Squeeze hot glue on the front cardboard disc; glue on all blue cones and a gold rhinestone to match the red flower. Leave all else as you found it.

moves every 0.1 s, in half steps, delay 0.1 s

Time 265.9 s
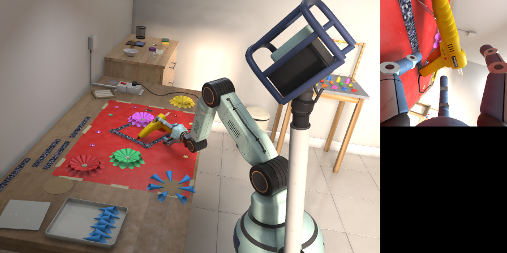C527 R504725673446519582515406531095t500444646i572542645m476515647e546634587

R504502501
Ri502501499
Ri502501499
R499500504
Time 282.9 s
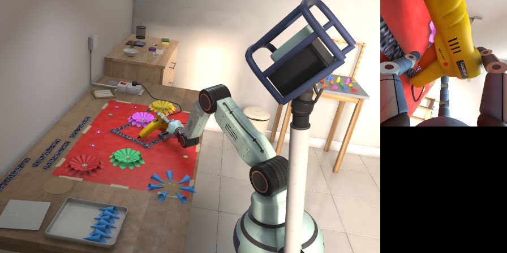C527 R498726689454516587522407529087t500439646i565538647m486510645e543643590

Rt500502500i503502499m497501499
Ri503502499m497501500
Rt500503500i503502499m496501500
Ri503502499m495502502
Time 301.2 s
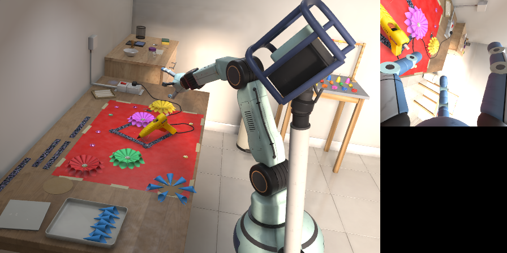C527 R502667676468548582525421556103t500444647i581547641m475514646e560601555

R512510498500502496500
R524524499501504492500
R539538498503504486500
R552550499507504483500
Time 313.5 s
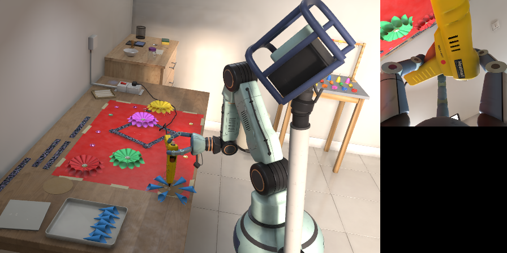C527 R504701591401509494495413451065t500453646i556529647m489502643e561611573

R516500491t500513499i490490502m506495497
R514498491t499512499i492492502m504495498
R509498493t499512499i493495502m502494498
R506500496t499512499i494496501m502493497
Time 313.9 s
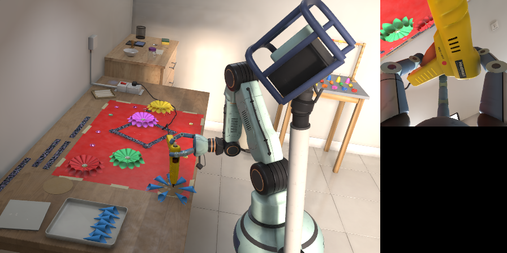C527 R508701589401509494495413451072t500448647i560530648m489506645e562610574

R503500499t499511499i494497501m501494497
Ri495497501
Rt499510499i495498501m501494498
Ri496498501
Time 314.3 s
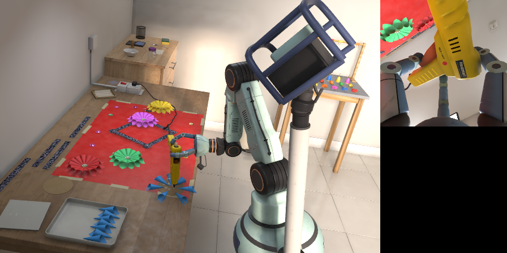C527 R508701589401509494495413451073t500448646i561531648m488507645e562610574

Rm501494499
hold
Rt500510499m501494498
Ri497497501
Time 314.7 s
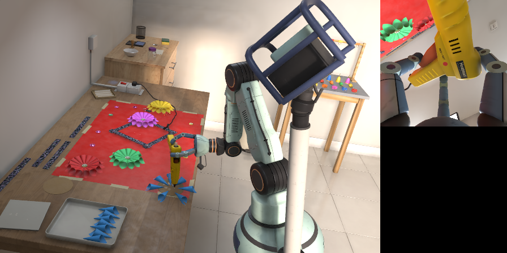C527 R508701589401509494495413451075t500447646i561532648m487508645e562610574

Rt500516499i492494502m504491496
R501498503499500504500t500527496i477485501m514485489
R501498507498500506500t500537492i463478498m523480480
R503500510t500536491m523480480
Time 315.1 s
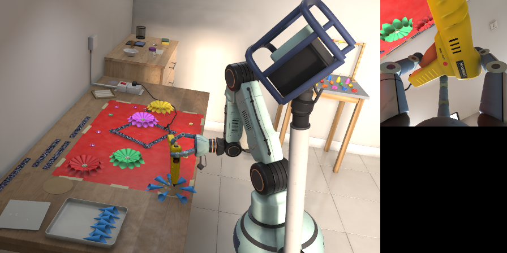C527 R508701589400507494497413452071t500449647i559531648m489506644e562611575

R503500510
R501498507i466478497
Rm521483482
R499500502
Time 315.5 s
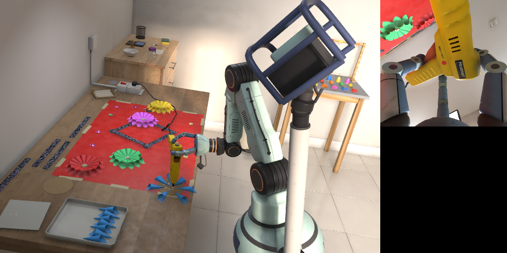C527 R509701591400507494497412452065t500453646i556530648m489503643e562612576

hold
hold
hold
R504498501t500521495i478483500m515489489
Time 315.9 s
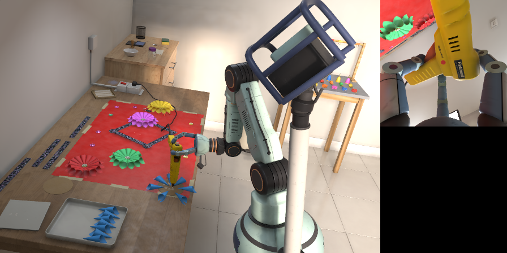C527 R508701591400507494497412452064t500454646i556529647m489502643e562612576

R507498503t500516497i485487501m510492493
R509498506t499513498i490490501m506494496
R509500506t499512499i493493502m503495498
R507500505t499512499i494496501m502495498
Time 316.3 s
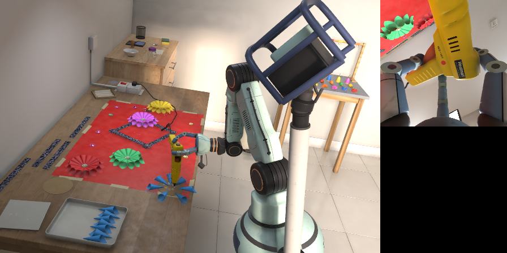C527 R510700592400507494497412452070t500449646i559529647m489505644e563612577

Rt499512499i495497501
Ri495498501m501494498
Rt499511499i496498501
Rt499510499m501494498
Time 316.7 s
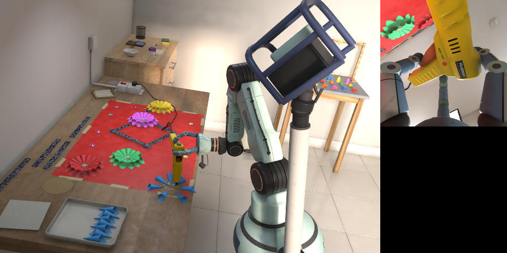C527 R510701593400507494497412452073t500448646i560531647m488507645e564612577

Ri497498501
hold
hold
Rt499510500m501493498
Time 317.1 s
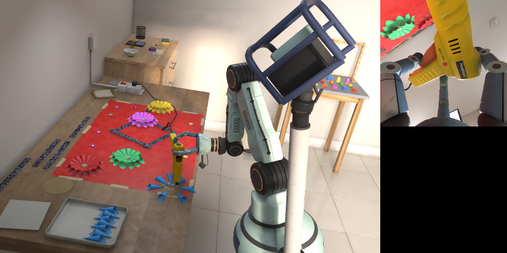C527 R510701593400507494497412452074t500447646i561532647m488508645e564612577

Rt500516498i492495501m504491496
R503500503499502502500t500527496i477486502m514484489
R503500508499504502500t500536491i463479498m523479480
R503500510t500535491i464479498m523479480
R503498510498502499500t500534491m522480480
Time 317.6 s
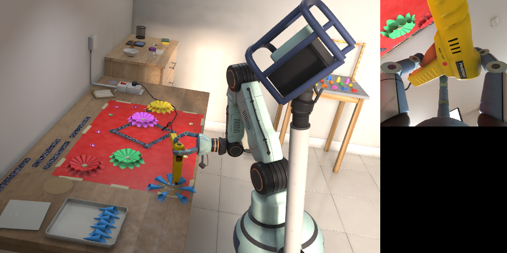C527 R511701594400506496497412452068t500450646i557530648m489505644e564612578

R501498507i467479498
R500500504i468479498m521484482
hold
hold
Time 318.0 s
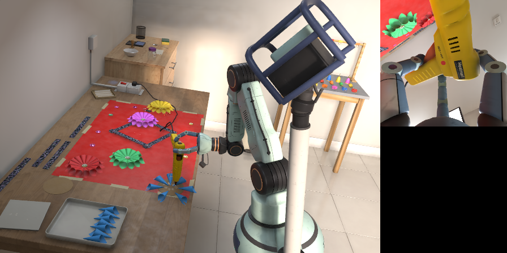C527 R511701595400506496497412453064t500453646i555529648m489502643e564612578

hold
R500494496t500522496i479484500m515488489
R499490491t500517497i486488501m510491493
R498488488t499513498i491491501m506493496
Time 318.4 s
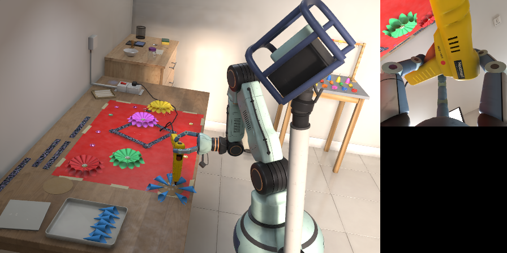C527 R511700595400506496497412453065t500452646i556529648m489502643e564611577

R497490490t499512498i494493501m504494497
R499492493t499512499i495496501m503494497
Rt499512499i496497501m502494497
Ri496498501
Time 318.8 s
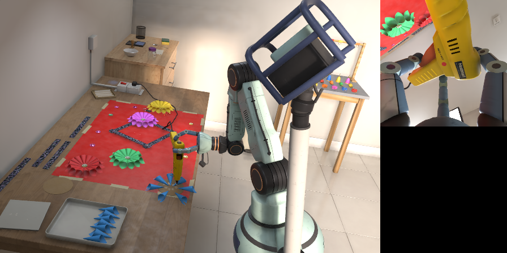C527 R511698593400506496497412453072t500448646i560530647m488506645e564610575

Rt499511499i497499501m501494498
hold
Rt499510500m501494499
Ri497498501
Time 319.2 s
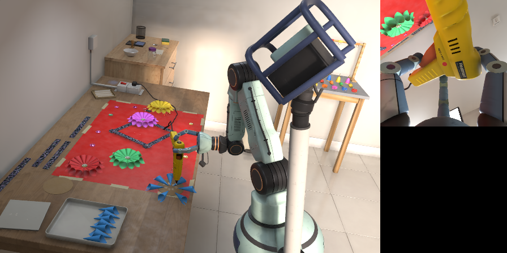C527 R511698593400506496497412453073t500447646i561531647m488507645e564610575

hold
Ri497499501m501493498
hold
R501494498i497499501
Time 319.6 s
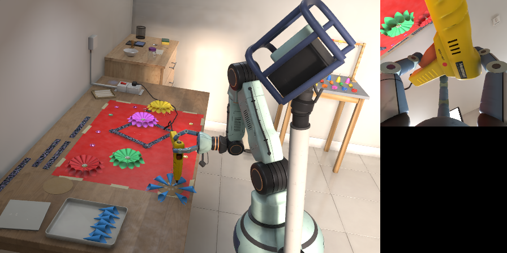C527 R511698593400506496497412453075t500446647i561531648m488508645e564610575

R501476498
R498462510494504498500
R487488559482520491500
R476524613474540485500
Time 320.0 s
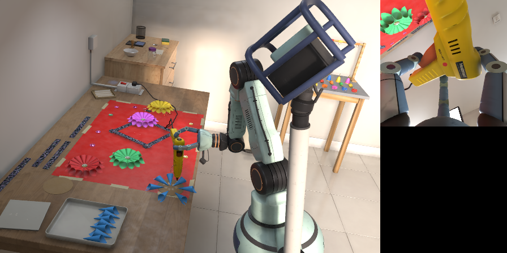C527 R510693595400507499494411456075t500446647i561532648m488508645e566606570

R473528649475552488500
R478516657481554494500
R483504661482558502500
R488498661482562508500
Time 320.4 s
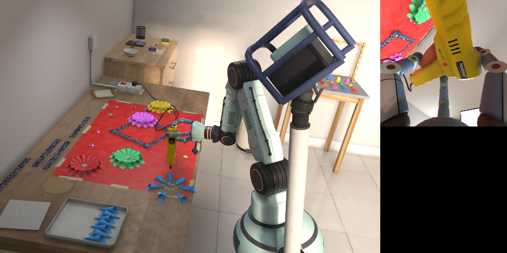C527 R505699628407516533476406477075t500446647i561532648m488508645e562609572

R491494664481566516500
R492496665476568523500
R493506659470570533500
R488522650464572542500
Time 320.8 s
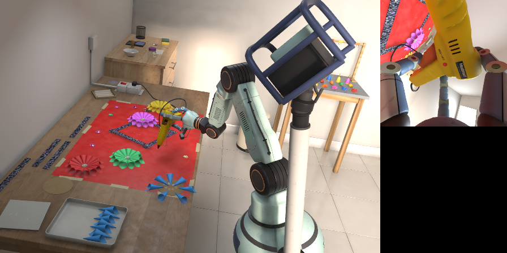C527 R504698665430513570485401503075t500446647i561532648m488508645e555616577

R470564617464558542500
R457600582468542537500
R470606542481524520500
R491592512493510508500
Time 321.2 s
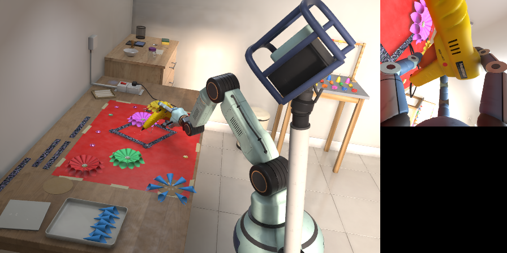C527 R498713689456516588518405526075t500446647i561532648m488508645e544635586

R503562499
R500532500
R498518499
R500510500
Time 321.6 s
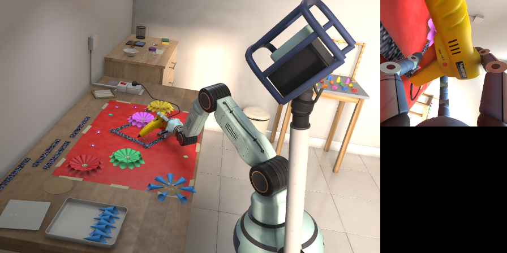C527 R498725689458517589519406527075t500446647i561532648m488508645e542642589

R500506500
Rt500511499i498496500m501492497
hold
hold
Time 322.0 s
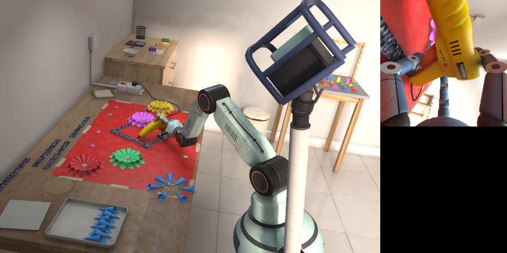C527 R498726689458517589520406527076t500447647i560533648m487509645e542642589

Rt500492499i501501500m497501499
Ri505504499
Rt500491499i506504498
Rt500496500i506504498m497501499
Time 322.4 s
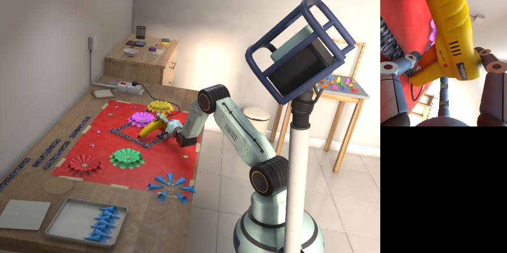C527 R498726689458517589520406527085t500439646i564535647m484510644e542642589

Rt500500501i503502500
Rt500503501i501500500m497502500
Ri501501500m495503501
Rt500503500i503503499m494503502
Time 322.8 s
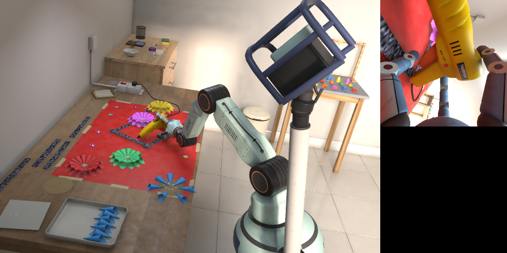C527 R498726689458517589520406527089t500440647i567537646m481512644e542642589

Rm494503502
Ri503503499m494503502
Ri503502499m495502501
Ri503502499
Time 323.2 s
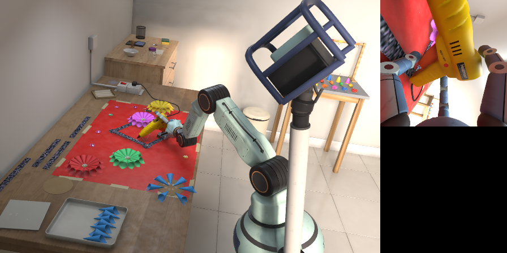C527 R498726689458517589520406527096t500442646i570540645m475515646e542642589

R501500498i503502499
R504500491i503502499
R509498482
R515498467i502502499
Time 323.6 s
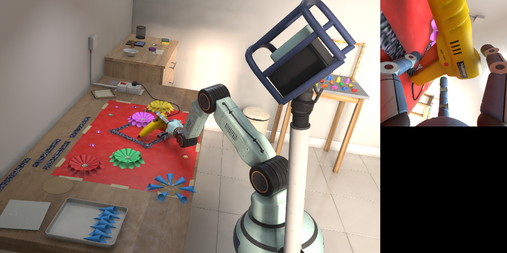C527 R499726687458517589520406527100t500442646i574542644m473516646e542641588

R522496455i502502499
R527486444i502501499m499500500
R531482439i502501499
R520486461
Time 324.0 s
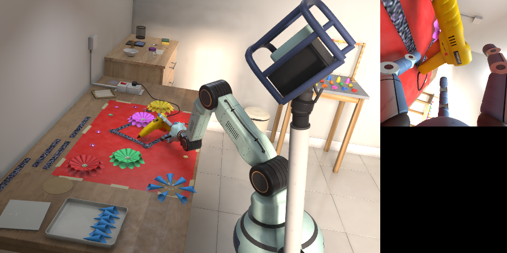C527 R505724675458517589519406528102t500442646i575544643m472516646e543634584

hold
R500500500
Ri501500500
R494498498t500506500i488493504m505498500
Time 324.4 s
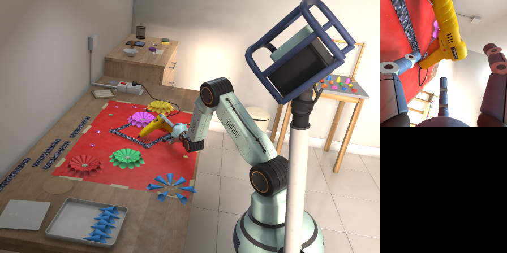C527 R505723674458517589520406527103t500442646i576544643m472516646e543633583

R463490485501494498500t500512500i483490504m510495500
R426480470501486496500t500511500i484491503m510494500
R392468453502480494500i488493501m504498500
R378464439502478494500t500503500i490494500m504498500
